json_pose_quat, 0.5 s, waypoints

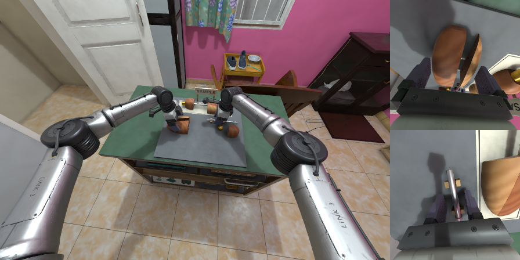R 694 -62 38, 0 21 -98, 100 1 0, 40. L 642 148 55, 0 -31 -95, 100 1 0, 94. Camera 231 9 598, 56 7 -83, 12 -99 0
{"right": {"position": [0.694, -0.062, 0.038], "rotation": [0.076, -0.700, -0.706, -0.073], "gripper": 0.040}, "left": {"position": [0.642, 0.148, 0.055], "rotation": [0.109, 0.696, 0.701, -0.110], "gripper": 0.094}}

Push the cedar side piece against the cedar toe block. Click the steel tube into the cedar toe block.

{"right": {"position": [0.695, -0.060, 0.030], "rotation": [0.075, -0.702, -0.704, -0.074], "gripper": 0.000}, "left": {"position": [0.637, 0.145, 0.050], "rotation": [0.110, 0.696, 0.701, -0.110]}}
